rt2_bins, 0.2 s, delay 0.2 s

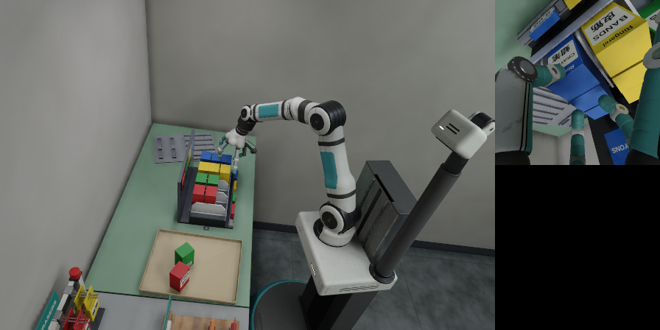R 402 -480 172, 30 -6 -95, 93 -19 31, 57, tips 0 -36 147, 112 -37 130, 21 30 147, -21 30 146, -112 -36 130. Base. Camera 654 774 1228, -21 -73 -65, -98 16 13

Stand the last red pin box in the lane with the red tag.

0 141 151 133 128 128 128 162 128 128 128 128 128 128 128 128 128 128 128 128 128 128 128 128 128 128
